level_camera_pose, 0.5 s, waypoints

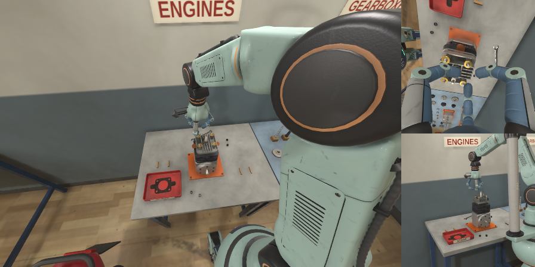R -11 447 402, 0 100 -1, 17 1 99, 30, tips 0 -23 133, 19 12 133, -20 12 133. Base. Head -8 50. Camera 744, 0 77 64, 100 0 0
R497612351500600499517501599030t500500500i500500500m500500500 B500500500 E500500

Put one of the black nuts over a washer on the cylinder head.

R497606351500600499517501599031
